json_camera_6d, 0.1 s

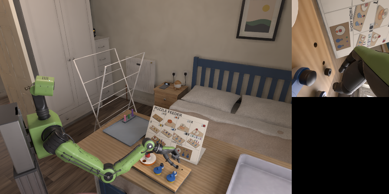R 190 412 1254, 58 79 -19, 68 -33 66, 17, tips 15 24 124, 15 70 126, 6 43 74, -10 41 66. Base. Camera 995, -2 -90 -44
{"arm": {"position": [0.190, 0.412, 1.254], "rotation": [-0.457, 0.509, 0.729, 0.678, -0.332, 0.656], "gripper": 0.017, "thumb": [0.015, 0.024, 0.124], "index": [0.015, 0.070, 0.126], "middle": [0.006, 0.043, 0.074], "ring": [-0.010, 0.041, 0.066]}, "base": [0.000, 0.000, 0.000]}

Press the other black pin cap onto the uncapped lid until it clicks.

{"arm": {"position": [0.191, 0.415, 1.264], "rotation": [-0.465, 0.513, 0.722, 0.664, -0.337, 0.667], "gripper": 0.017, "thumb": [0.015, 0.024, 0.124], "index": [0.014, 0.069, 0.125], "middle": [0.006, 0.044, 0.074], "ring": [-0.010, 0.041, 0.065]}, "base": [0.000, 0.000, 0.000]}
